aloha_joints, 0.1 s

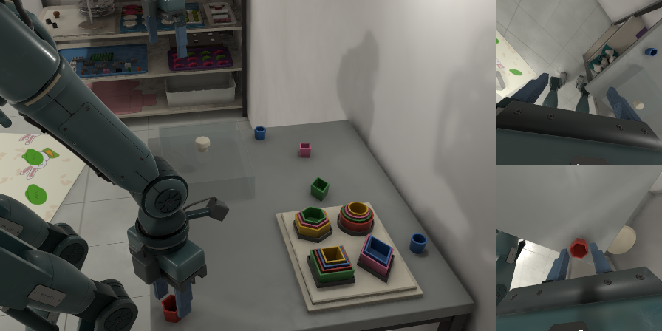R joints 26 131 -84 126 -79 31 -15, 122 -521 37, -1 -1 -100, 13 -99 1, 41. L joints 103 12 -95 84 -77 89 -109, 466 -5 188, 0 0 -100, 0 -100 0, 110. Torso joints 374. Base. Camera -98 -948 612, 53 62 -58, 76 -65 0
[1.800, 0.205, -1.666, 1.458, -1.342, 1.549, -1.901, 1.00, 0.446, 2.286, -1.461, 2.205, -1.384, 0.545, -0.265, 0.37, 0.374, 0.000, 0.000, 0.000]

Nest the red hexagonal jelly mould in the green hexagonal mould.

[1.800, 0.205, -1.666, 1.458, -1.342, 1.549, -1.901, 1.00, 0.440, 2.276, -1.464, 2.202, -1.395, 0.537, -0.257, 0.34, 0.374, 0.000, 0.000, 0.000]
